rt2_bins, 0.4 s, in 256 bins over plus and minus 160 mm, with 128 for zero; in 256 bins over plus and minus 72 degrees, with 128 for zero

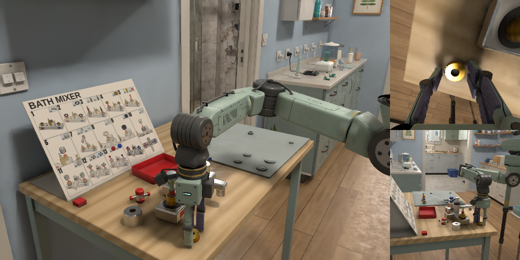R 645 211 23, 0 0 -100, 15 -99 0, 48. Base. Camera 404 788 495, 35 -87 -34, -93 -38 0

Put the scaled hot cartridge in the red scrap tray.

0 135 123 179 128 128 109 188 128 128 128
